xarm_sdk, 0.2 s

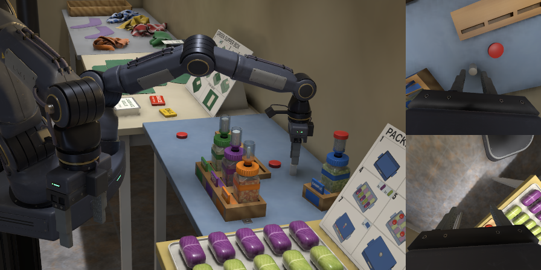R 353 -502 237, 0 0 -100, 24 97 0, 76. L 650 292 57, 0 0 -100, -17 98 0, 35. Base. Camera 727 -1217 742, -22 90 -39, 97 25 3
right.set_servo_cartesian([352.7, -502.3, 236.7, 179.9, 0.0, 166.4])
right.set_gripper_position(584)
left.set_servo_cartesian([650.4, 291.7, 57.4, 179.9, 0.0, -169.9])
left.set_gripper_position(270)
base.move(0.0, 0.0, 0.0)

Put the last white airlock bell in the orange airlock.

left.set_servo_cartesian([650.4, 291.2, 45.3, 180.0, 0.0, -169.9])
